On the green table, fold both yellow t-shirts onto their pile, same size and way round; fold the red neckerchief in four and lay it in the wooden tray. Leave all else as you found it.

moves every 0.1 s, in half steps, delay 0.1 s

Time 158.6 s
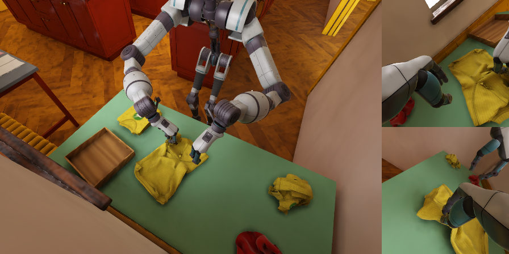C554 R474720390500600500586500448000t521545654i529565655m506562655e413668506 L514694351500600500572500570038t522471653i530413654m506413654e622674432

R472492521500506500500 L487520515500534500500
R472494521500506500500 L485520513500534500500
R474496520500506500500 L485522513502534500500
R475500518500506500500e476496524 L485522515502534500500
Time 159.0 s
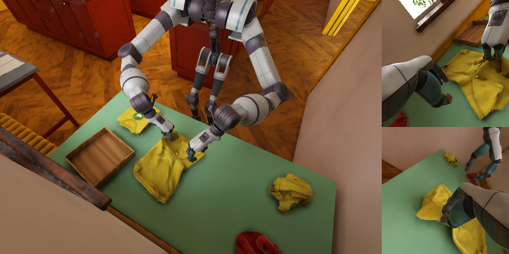C554 R469718394500600500583500445000t521545654i529565655m506562655e408669511 L512698354500600500586500551038t522471653i530413654m506413654e621675432

R477502516502506500500 L487520515500534500500
R477504516502506500500 L487522517500534500500
R477504516500504498500 L487522517500534500500
R479506516500504498500 L486524519502534500500
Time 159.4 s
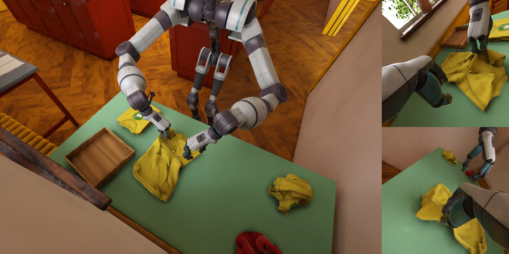C554 R465719397500600500581500442000t521545654i529565655m506562655e405668515 L509702358500600499596500529038t522471653i530413654m506413654e619676432

R477508516500506500500 L486524519502534500500
R479510516 L486524519500534500500
R481514516500504500500 L486526519500534500500
R483514514500504500500 L486526519500534500500
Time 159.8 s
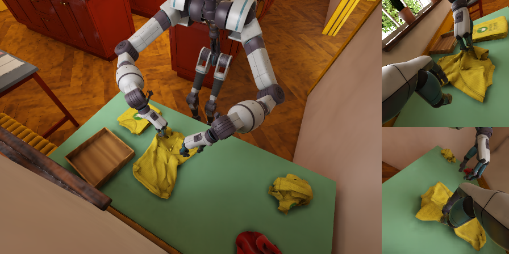C554 R460721400500600500579500439000t521545654i529565655m506562655e402670519 L506707362500600499600500505038t522471653i530413654m506413654e615678431

R481514512500506500500 L486526519500534500500
R483512512 L486526519500534498500
R483514514500504500500 L484526520502534498500
R485516511 L482526520502534498500
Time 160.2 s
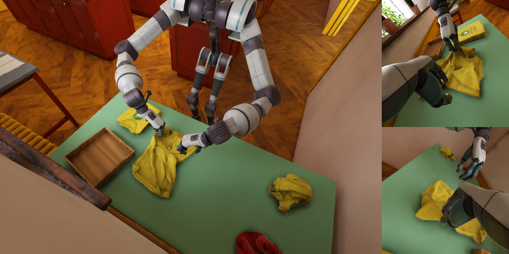C554 R457723403500600500577500437000t521545654i529565655m506562655e400671523 L503712366500600499598500481038t522471653i530413654m506413654e609679430

R483518512 L482528520502534500500
R485520509 L482532520500534500500
R487520509 L483530518500532500500
R491518507e495500508 L485524515500526500500
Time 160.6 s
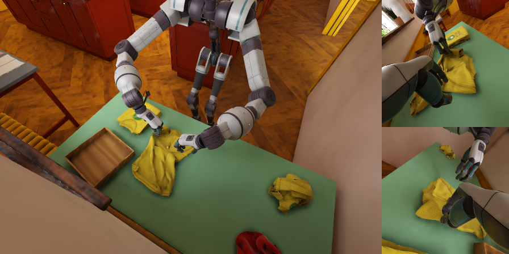C554 R454727405500600500577500436000t521545654i529565655m506562655e399673526 L500718370500600500591500459038t522471653i530413654m506413654e603680429

R492512505 L487518511500520500500
R494506503 L493510507
L496504504500504498500
hold
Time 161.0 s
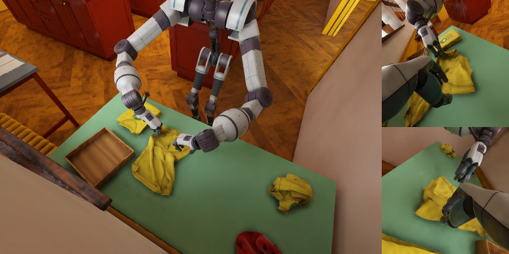C554 R453729405500600500577500436000t521545654i529565655m506562655e398673527 L498721371500600500587500451038t522471653i530413654m506413654e600681429

hold
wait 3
L500502498
hold
hold
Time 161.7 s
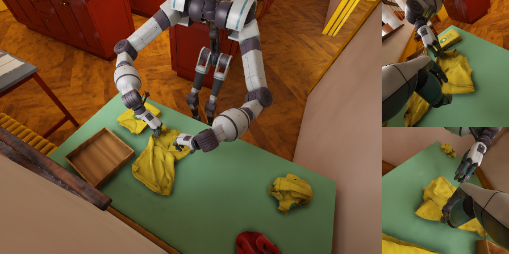C554 R453729405500600500577500436000t521545654i529565655m506562655e399673527 L498721371500600500587500451038t522471653i530413654m506413654e599681429

hold
R498500502i500488495m500494497
R495500507t501510497i500496498m500501499
R491498509t501495499i500513501m500516501
R487496509t500484500i500521500m500521500
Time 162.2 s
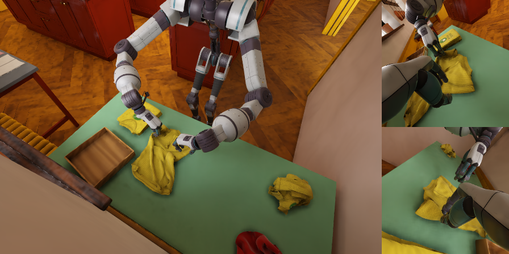C554 R452729406500600500577500436001t521546653i530567655m506567655e398673528 L498721371500600500587500451038t522471653i530413654m506413654e599681429

R489496509t500481500i500520500m500518499
R489496509t500486500i500514499m500513499
R493494509t500495499i500506499
R493492507500502500500t500499500i500502499
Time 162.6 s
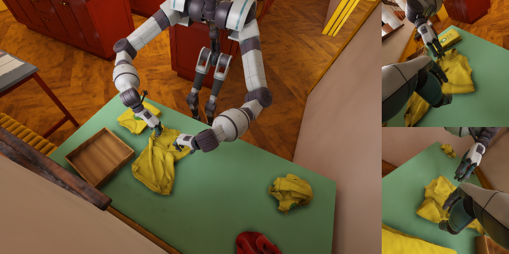C554 R450728408500600500577500436039t521528653i530588655m506587654e396672530 L498721371500600500587500451038t522471653i530413654m506413654e599681429

R495492507500504500500
R495490507502504500500
R495488507502504500500
R494486505500504500500
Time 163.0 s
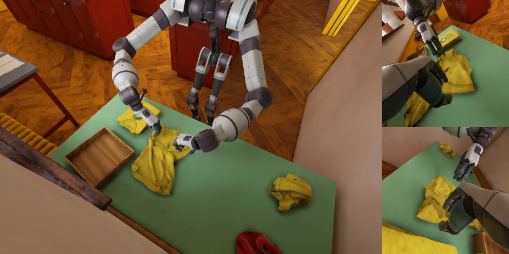C554 R449726409500600500575500434040t521528653i530588654m506588654e395671531 L498721371500600500587500451038t522471653i530413654m506413654e599681429

R494486505500504500500
R495484507500504500500
R497484506500504500500
R496482504500504500500
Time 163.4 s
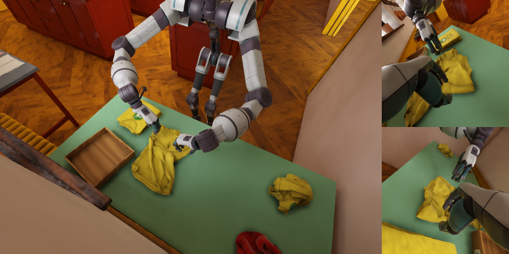C554 R448723411500600500573500432040t521528654i530588654m506588654e394670533 L498721371500600500587500451038t522471653i530413654m506413654e599681429

R498480502500504500500
R498480502500504500500
R500484502
R500488502500502500500
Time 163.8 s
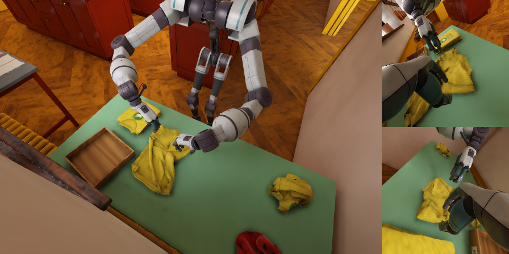C554 R447719411500600500572500430040t521528654i530588654m506588654e393669534 L498721371500600500587500451038t522471653i530413654m506413654e599681429

R500492500
hold
hold
hold
R495492507500506500500 L489500509
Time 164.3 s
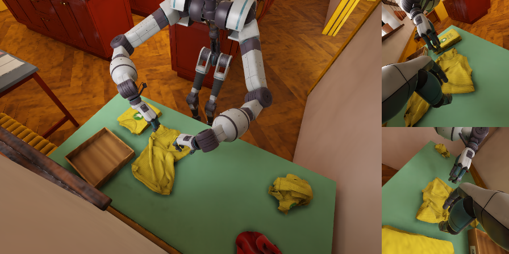C554 R447718411500600500571500430040t521528654i530588654m506588654e392668534 L498721371500600500587499451038t522471653i530413654m506413654e599681429

R487480515500514500500 L477502518
R478466524500522500500 L462504529e488504501
R471458533500526500500 L455504536
R469456537500530500500e468472551 L451506538
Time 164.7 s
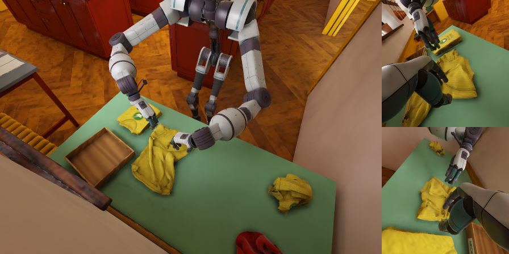C554 R444712415500600500561500421040t521528654i530588654m506588654e388666540 L492721376500600499587499451038t522471653i530413654m506413654e597681429

R469460539500530500500e469474553 L453510536502500502500
R467464541500528500500e472476553 L458510530
R468466543500524500500 L464510527
R466466543500520500500 L468510525
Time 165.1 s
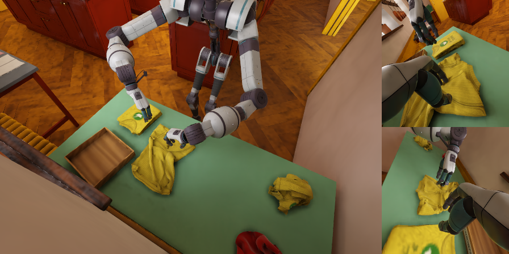C554 R437705423500600500545500411040t521528654i530588654m506588654e383661551 L483723382500600500587500451038t522471653i530413654m506413654e593684430

R468470547500514500500 L470514525
R466472549502510500500 L474516520
R468474549502508500500 L477516518
R472480543502506500500 L483514514
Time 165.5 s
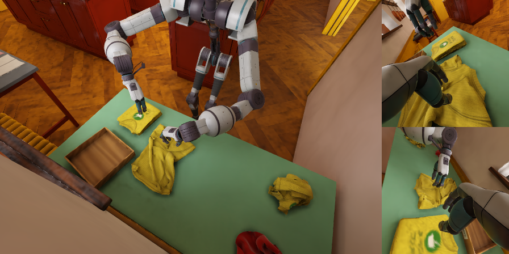C554 R430699433500600500537500407040t521528654i530588654m506588654e379657561 L478726387500600500587500451038t522471653i530413654m506413654e590686431

R479488532500504500500 L489512509
R489494517
hold
hold
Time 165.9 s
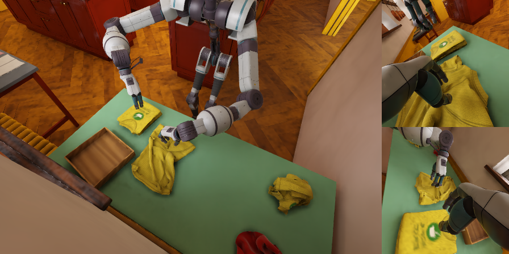C554 R428697437500600500535500406040t521528654i530588654m506588654e377656566 L476728388500600500587500451038t522471653i530413654m506413654e589687432

hold
R500500500
L500504500
L498512500
L498520502
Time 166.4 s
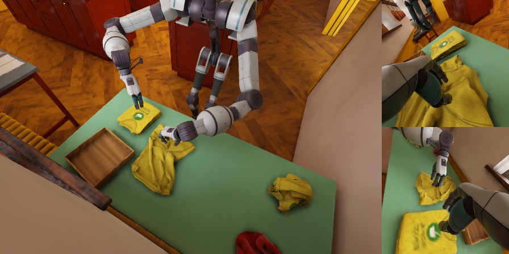C554 R428697437500600500535500406040t521528654i530588654m506588654e377656566 L476728388500600500587500451038t522471653i530413654m506413654e589687432

L498522500
L500520500
L498520500
L498516502
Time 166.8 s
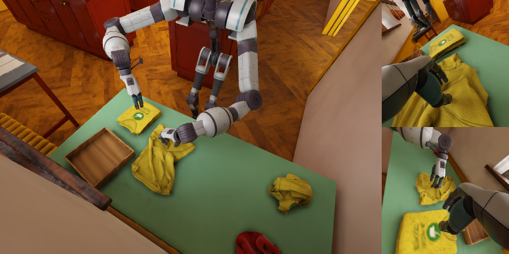C554 R428697437500600500535500406040t521528654i530588654m506588654e377656566 L476732388500600500587500451038t522471653i530413654m506413654e589689433

hold
L500502500
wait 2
L502500500t499497500i500503500m500503500
Lt499495500i500504500m500505500
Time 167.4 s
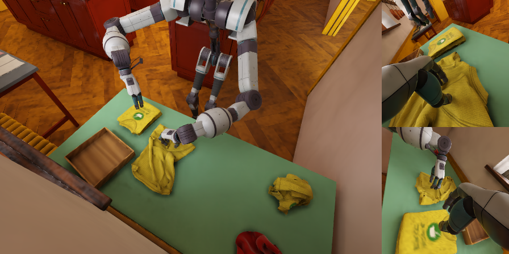C554 R428697437500600500535500406040t521528654i530588654m506588654e377656566 L476734388500600500587500451037t522471653i530414654m506413654e589689433

L504500498i500504500
Lt500496500i500504500m500505500
L504500498t500496500i500504500m500505500
Li500504500m500505500
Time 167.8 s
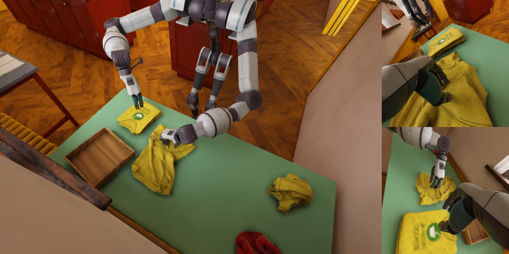C554 R428697437500600500535500406040t521528654i530588654m506588654e377656566 L476734388500600500587500451026t521465653i530419654m506420654e589689433

L504500498t500496500i500504500m500505500
Lt500496500i500504500m500505500
L504500498t500496500i500504500m500505500
L504500498t500496500i500504500m500505500
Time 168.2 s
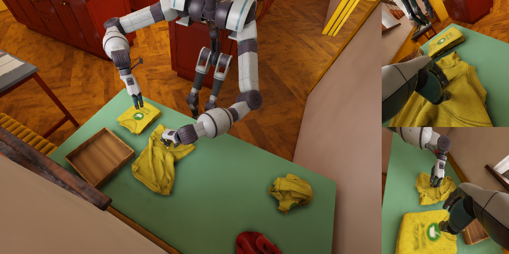C554 R428697437500600500535500406040t521528654i530588654m506588654e377656566 L477734388500600500587500451015t521461653i530424654m506426655e589689433

Lt500496500i500504500m500505500
L504500498t500496500i500505500m500505500
Lt500496500i500505500m500505500
Lt500496500i500505500m500505500
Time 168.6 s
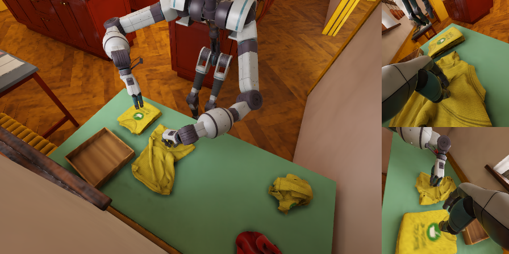C554 R428697437500600500535500406040t521528654i530588654m506588654e377656566 L478734387500600500587500451005t522456653i530429655m506432655e590689433

L502502500t500495500i500505500m500505500
Lt500495500i500505500m500506500
Lt500495500i500505500
Lt500495500i500506500
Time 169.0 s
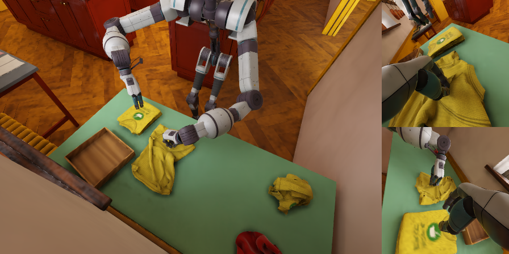C554 R428697437500600500535500406040t521528654i530588654m506588654e377656566 L478734387500600500587500451000t522451653i530434655m506438655e590689433

Lt500495500
Li500503499m500501499
Lt501491498i500506498m500503499
Lt501485495i499509497m501504498
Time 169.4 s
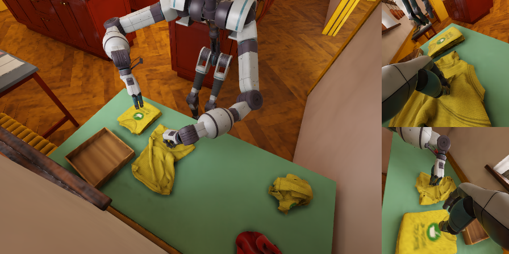C554 R428697437500600500535500406040t521528654i530588654m506588654e377656566 L478734387500600500587500451000t521451655i530437655m505440654e590689433

Lt502482494i499511496m501505498
hold
Lt502483494
L500494500
L500484498
L504472496498500498500
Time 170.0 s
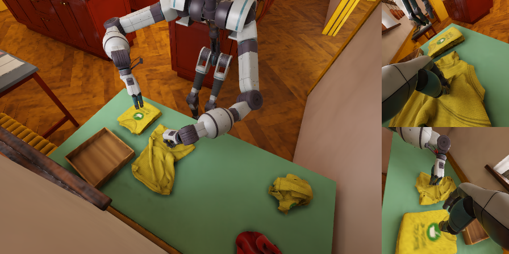C554 R428697437500600500535500406040t521528654i530588654m506588654e377656566 L478733387500600500587500451000t521449654i530438655m506441654e590689433

L505462493
L507458493
L509456491
L513460489
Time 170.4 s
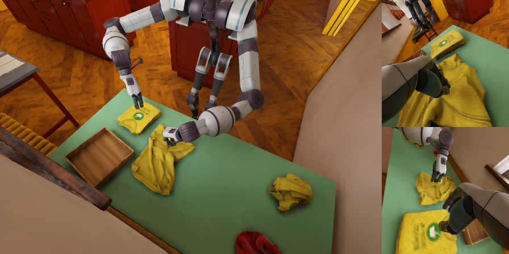C554 R428697437500600500535500406040t521528654i530588654m506588654e377656566 L480725385500600499587499451000t521449654i530438655m506441654e591686431

L515460485t501499499i500501499m500496500
L517462484i500498500m500495500
L520462480e513476487
L524464478
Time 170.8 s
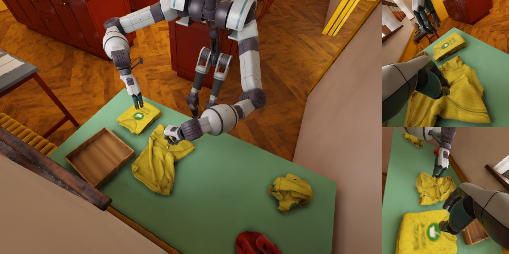C554 R428697437500600500535500406040t521528654i530588654m506588654e377656566 L483717382500600499587499451000t520452654i530438655m506436654e593682429

L526466476t501496499i500498500
L524472480t501495499i500498500
L521478482t501496499
L515488487i500497500
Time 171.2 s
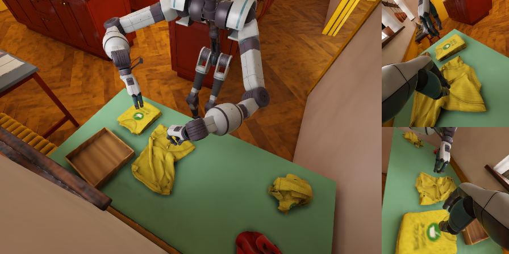C554 R428697437500600500535500406040t521528654i530588654m506588654e377656566 L488711378500600499587499451000t520452654i530438655m506436654e595678427

hold
Li501497500
Li501497500
Lt501497499i501497500
Li500497500
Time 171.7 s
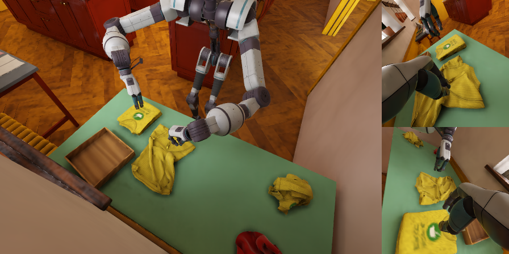C554 R428697437500600500535500406040t521528654i530588654m506588654e377656566 L488711377500600499587499451000t520452654i531438655m506436654e595678427

Li500497500
Lt501496499i500497500
Li500497500
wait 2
Li501497500
Li501497500
Li501497500
hold
Li500496500
Lt500497499i500496500
Li500496500
Li500497500
hold
Li501497500
Li501497500
Li501497500
hold
Li500496500
Li500496500
Li500496500
Li500497500
Li500497500
Li500497500
Li501496500
Li501496500
Li501496500
Li500496500
Li500496500
Li500496500
Li500497500
Li501497500
Li501496500
Li501496500
Li500496500
Li500496500
Li500496500
Li500497500
Li500497500
Li501496500
Li501496500
Li501496500
Li500496500
L498502502t501500499i501493501m500498500
L494506505t501512500i502482502m499486501
L489510509t501521500i502471502m500479501
L483516514t500528500i499471500m500476501
L481520518t500519499i498482499m500485499
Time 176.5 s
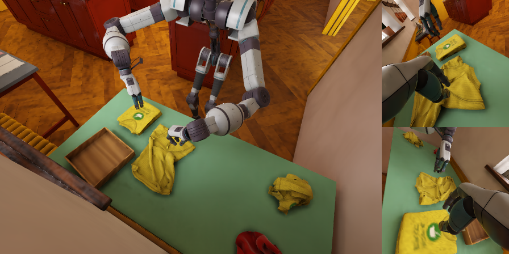C554 R428697437500600500535500406040t521528654i530588654m506588654e377656566 L487712378501600499587499451027t521466654i532418657m506420655e594679428

L481522518i498491498m500488499
L483522516t501503500
L483522516
L485522517t501500500
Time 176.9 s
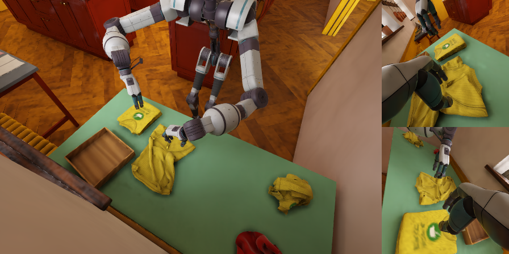C554 R428697437500600500535500406040t521528654i530588654m506588654e377656566 L483716382501600499587499451055t521481653i530404655m506405654e593682429

L485522517t501499500
L487524517i500501500
L489526515t500499500
L491526515
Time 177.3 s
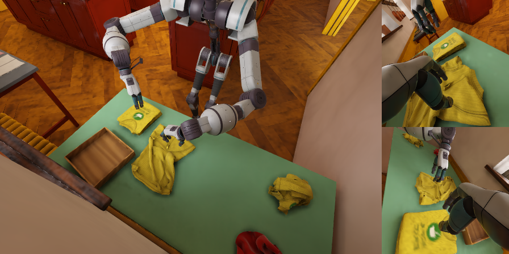C554 R428697437500600500535500406040t521528654i530588654m506588654e377656566 L481721385501600500587499451055t522480653i530404655m506404654e592684430

L491526515
L493528517
L493528517
L495524514
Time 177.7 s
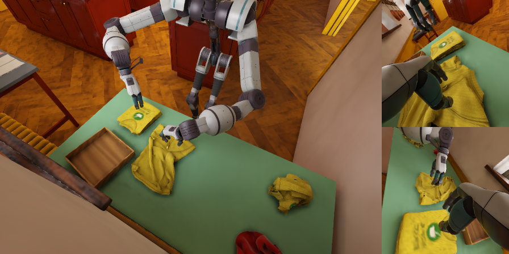C554 R428697437500600500535500406040t521528654i530588654m506588654e377656566 L479727388501600499587499451054t521480653i530405655m506404654e592687432

L497518512
L499512508
hold
hold
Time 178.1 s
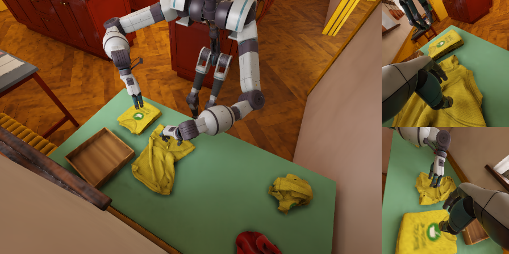C554 R428697437500600500535500406040t521528654i530588654m506588654e377656566 L479730390501600499587499451054t521480653i530405655m506404654e592689433

hold
L500508500502500502500
L500514500
L500520500
L500516498
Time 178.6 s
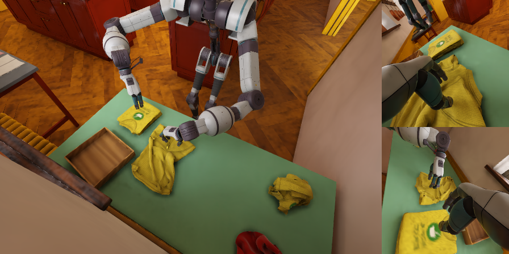C554 R428697437500600500535500406040t521528654i530588654m506588654e377656566 L479732391500600500587500451054t521480653i530405655m506404654e592690434

L500518498
L500516498
hold
L500504500
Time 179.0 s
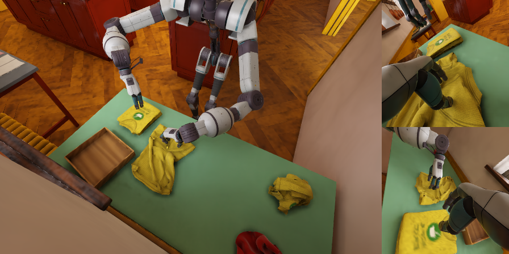C554 R428697437500600500535500406040t521528654i530588654m506588654e377656566 L478735390500600500587500451054t521480653i530405655m506404654e592691434

hold
hold
L502500500t500497500i500504500m500503500
L504500498t500495500i500505500m500505500
L506500497i500505500
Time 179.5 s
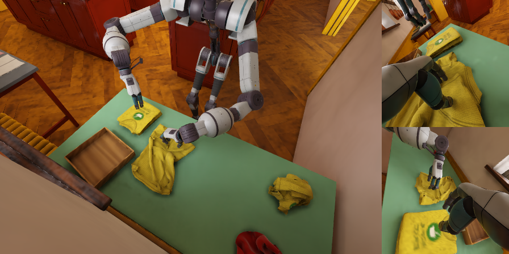C554 R428697437500600500535500406040t521528654i530588654m506588654e377656566 L479735390500600500587500451050t521478653i530408655m506407654e592691434

L504500498t500496500i500505500m500504500
L504500498t500496500i500505500m500504500
L504500498i500505500m500504500
L506500497t500496500i500506500m500504500
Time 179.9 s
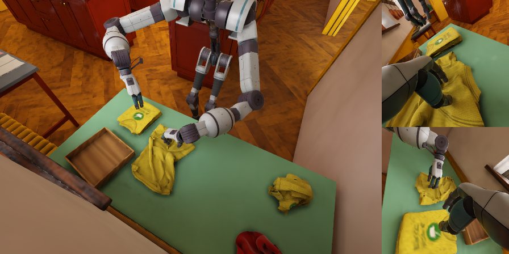C554 R428697437500600500535500406040t521528654i530588654m506588654e377656566 L480735390500600500587500451040t522473653i530414655m506412654e592690434

L506500497t500496500i500506500m500504500
L506500497t500496500i500506500m500504500
L504500498t500496500i500506500m500504500
L504502498t500496500i500506500m500504500
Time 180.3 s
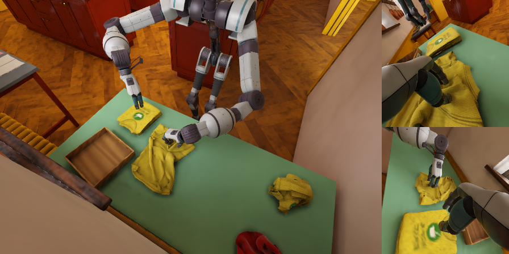C554 R428697437500600500535500406040t521528654i530588654m506588654e377656566 L481735389500600500587500451029t522469653i530421655m506417654e593690434

L504500498t500496500i500506500m500504500
L506500497t500495500i500506500m500504500
L506500497t500495500i500506500m500504500
L506502497t500495500i500506500m500504500
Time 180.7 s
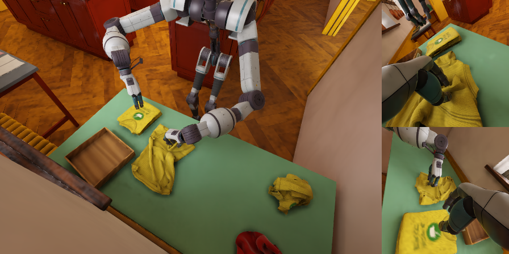C554 R428697437500600500535500406040t521528654i530588654m506588654e377656566 L482735389500600500587500451018t522464653i530428655m506422654e594690434

L504500498t500495500i500507499m500504500
L504500496t500495500i500507499m500504500
L504500496t500495500i500506500m500505500
L506500497t500494500i500505500m500505500
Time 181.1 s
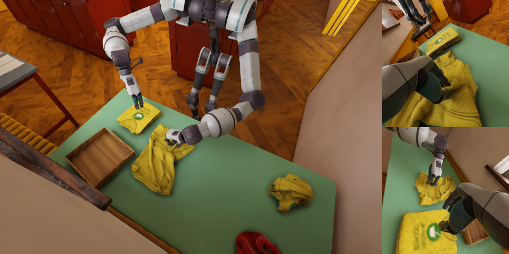C554 R428697437500600500535500406040t521528654i530588654m506588654e377656566 L482735388500600500587500451008t522459654i530435655m506427654e594690434

L506500497t500494500i500505499m500505500
Lt500493500m500505500
Lt500494499m500505500
Lt500497499m500505500
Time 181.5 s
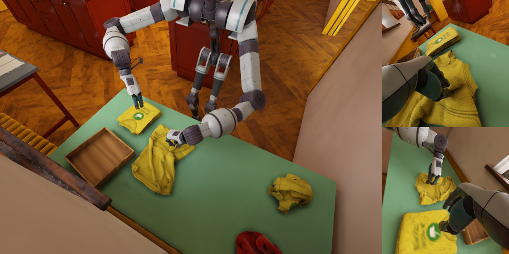C554 R428697437500600500535500406040t521528654i530588654m506588654e377656566 L483735388500600500587500451002t521457655i530437655m506433655e595690434

Lm500505500
Lm500506499
Lt501490498i499505499m500501499
Lt501483495i499509497m500502498
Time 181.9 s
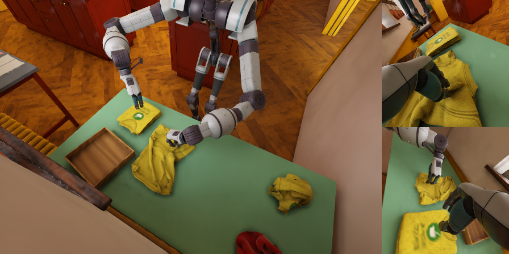C554 R428697437500600500535500406040t521528654i530588654m506588654e377656566 L483735388500600500587500451001t521458654i530438655m506437655e595690434

Lt502476493i499513495m500503497
Lt502477492i499515494m501505497
hold
hold
hold
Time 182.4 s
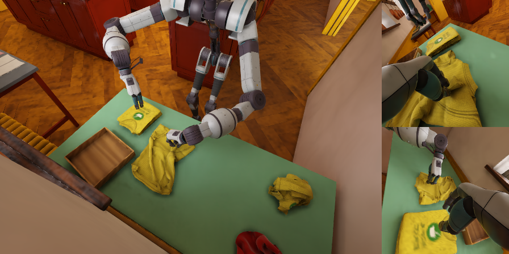C554 R428697437500600500535500406040t521528654i530588654m506588654e377656566 L483735388500600500587500451000t521455654i530436655m507436654e595690434

L500500500
L500492500
L500480498e505488492
L502466496
L505458493
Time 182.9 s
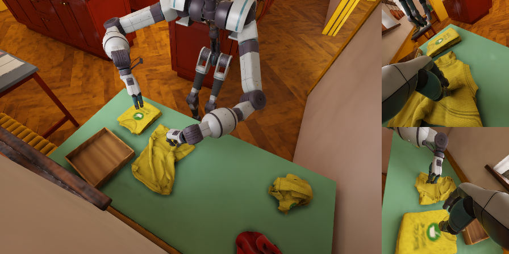C554 R428697437500600500535500406040t521528654i530588654m506588654e377656566 L483732387500600500587500451000t521455654i530436655m507436654e595688433

L505456493
L507458491
L509462489
L513460487
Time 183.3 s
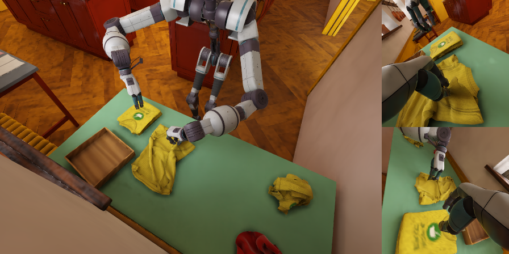C554 R428697437500600500535500406040t521528654i530588654m506588654e377656566 L485723386500600500587500451000t521455654i530436655m507436654e596685431

L517462484
L521464482
L522466478
L524470476
